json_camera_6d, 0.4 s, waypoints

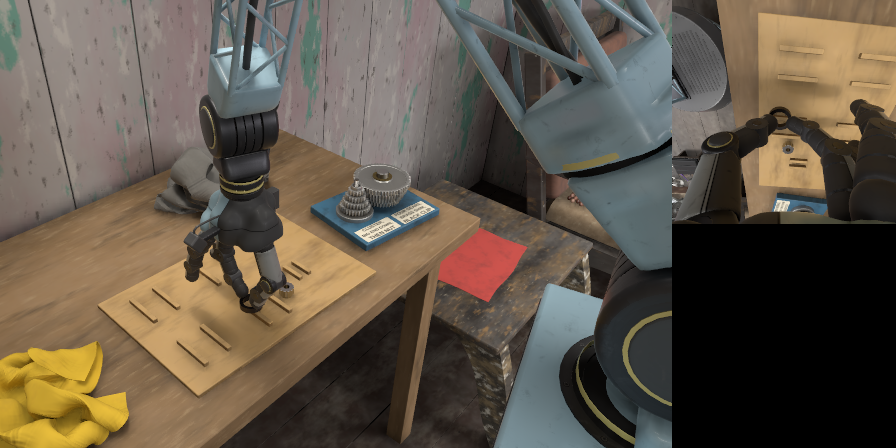R -135 98 956, -4 83 56, -76 -39 52, 11, tips 0 -21 176, 30 95 176, 0 13 179, -30 107 171. Camera 1483, 5 -82 -57
{"arm": {"position": [-0.135, 0.098, 0.956], "rotation": [-0.647, 0.410, -0.643, -0.762, -0.389, 0.518], "gripper": 0.011, "thumb": [0.000, -0.021, 0.176], "index": [0.030, 0.095, 0.176], "middle": [0.000, 0.013, 0.179], "ring": [-0.030, 0.107, 0.171]}}

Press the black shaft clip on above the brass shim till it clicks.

{"arm": {"position": [-0.084, 0.036, 1.015], "rotation": [-0.624, 0.424, -0.656, -0.781, -0.374, 0.500], "gripper": 0.000, "thumb": [0.000, -0.009, 0.172], "index": [0.030, 0.095, 0.176], "middle": [0.000, -0.003, 0.171], "ring": [-0.030, 0.108, 0.171]}}
